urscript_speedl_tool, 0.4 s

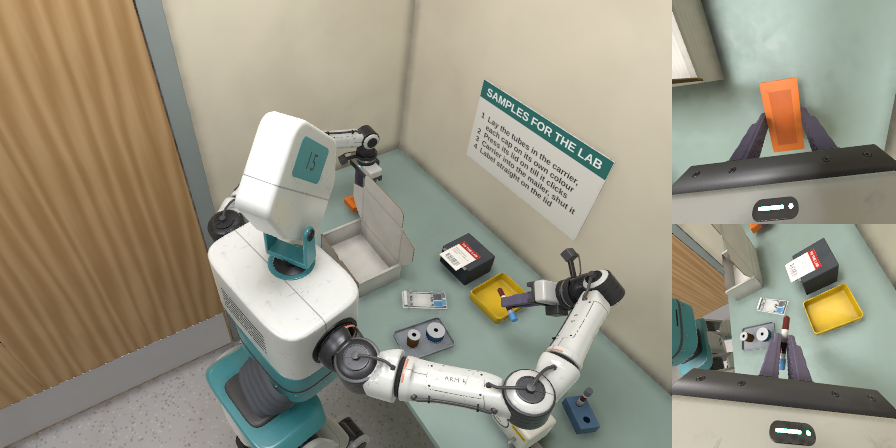R 432 1002 709, -44 79 43, 90 43 12, 12. L 96 1154 1268, 0 100 0, -50 0 87, 59. Base. Camera 1196, 0 71 70, 100 0 0

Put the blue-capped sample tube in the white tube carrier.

speedl(in_tool([0.063, -0.050, 0.159, 0.16, -0.30, -1.12]), a=5) # right
rq_move(236) # right
speedl(in_tool([0.000, 0.000, 0.000, 0.00, 0.00, 0.00]), a=5) # left
rq_move(159) # left
set_base([0.000, 0.000, 0.000])
